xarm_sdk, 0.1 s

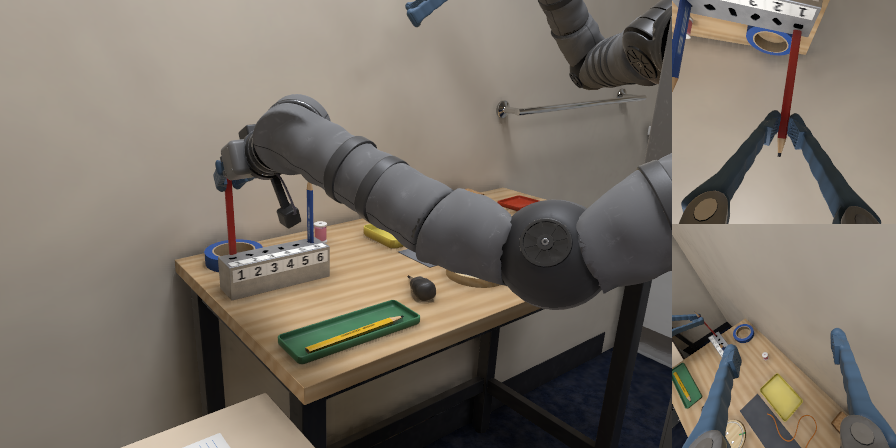R 386 -538 459, 80 -16 -57, -10 -99 12, 124. L 715 -242 201, 47 -77 -43, 85 52 0, 11. Camera 553 630 428, -1 -94 -33, -100 1 0
right.set_servo_cartesian([386.4, -538.0, 458.7, 167.7, -54.0, 3.9])
right.set_gripper_position(850)
left.set_servo_cartesian([714.8, -242.1, 200.8, 179.9, 64.8, 121.2])
left.set_gripper_position(73)

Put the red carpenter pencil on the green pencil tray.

left.set_servo_cartesian([702.1, -236.1, 221.3, 171.4, 61.7, 110.6])
left.set_gripper_position(0)
